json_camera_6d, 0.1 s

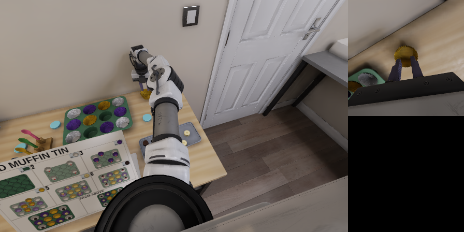R -172 -164 888, -1 61 79, 100 -6 5, 25. Base. Head -16 52. Camera 669, 0 -61 -79
{"arm": {"position": [-0.172, -0.164, 0.888], "rotation": [-0.077, -0.787, 0.612, 0.997, -0.057, 0.052], "gripper": 0.025}, "base": [0.000, 0.000, 0.000], "head": [-0.281, 0.908]}

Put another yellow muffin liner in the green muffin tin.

{"arm": {"position": [-0.172, -0.162, 0.891], "rotation": [-0.077, -0.787, 0.612, 0.997, -0.057, 0.052], "gripper": 0.025}, "base": [0.000, 0.000, 0.000], "head": [-0.280, 0.908]}
